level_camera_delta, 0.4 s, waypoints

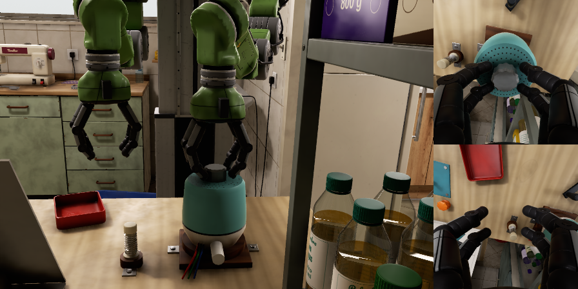R -204 226 731, 0 100 0, 93 0 36, 48, tips 18 -32 146, 18 32 146, -18 32 146, -18 -32 146. L 4 243 683, 0 100 0, 97 0 25, 37, tips 19 26 147, 18 -27 146, -18 -26 146, -18 26 146. Base. Camera 409, 1 28 96, 100 -2 0

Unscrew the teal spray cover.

R500500500500500500501t500500500i500500500m500500500r500500500 L500499501500603500501t500500500i500499500m500500500r500500500 B500500500
